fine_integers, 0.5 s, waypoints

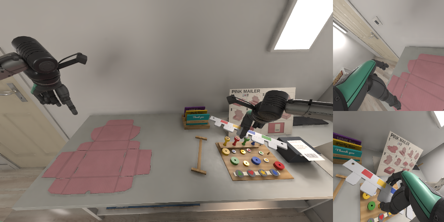R 524 -266 201, 0 2 -100, 88 -47 -1, 54, tips 16 11 124, 24 80 125, 6 80 125, -10 43 56, -22 42 51. L 427 452 327, 1 0 -100, -42 -91 -1, 96, tips 15 12 123, 24 -106 124, 6 -107 125, -10 -40 66, -21 -39 59. Base. Head 9 31. Camera 122 14 568, 80 13 -58, 15 -99 -1
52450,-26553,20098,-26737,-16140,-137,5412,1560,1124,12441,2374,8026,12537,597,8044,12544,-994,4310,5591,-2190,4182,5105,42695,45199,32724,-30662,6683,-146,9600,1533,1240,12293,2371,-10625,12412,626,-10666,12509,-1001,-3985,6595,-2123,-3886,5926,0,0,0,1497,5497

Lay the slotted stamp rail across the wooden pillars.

52436,-26575,20166,-26741,-16133,-143,3948,1741,4104,11837,2249,6417,12314,554,6546,12202,-1004,4334,5568,-2154,4186,5117,42685,45196,32730,-30659,6682,-149,9600,1617,1231,12283,2376,-10622,12417,547,-10627,12502,-1004,-3990,6611,-2095,-3888,5925,-162,-3190,274,1485,5496
